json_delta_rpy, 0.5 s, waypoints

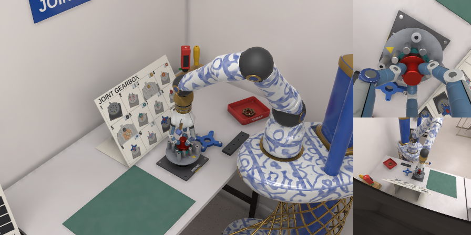R 406 -117 113, 0 -1 -100, 61 -79 0, 22, tips 0 -19 147, 17 10 146, -16 9 146. Base. Camera 662 1025 1148, -16 -77 -62, -98 20 0

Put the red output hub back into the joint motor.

{"arm": {"position": {"x": 0.1, "y": 0.2, "z": -2.6}, "grip": 0.19, "thumb": {"thumb_x": 0.0, "thumb_y": -3.4, "thumb_z": 0.4}, "index": {"index_x": 2.6, "index_y": 1.6, "index_z": 0.2}, "middle": {"middle_x": -2.8, "middle_y": 1.8, "middle_z": 0.4}}}
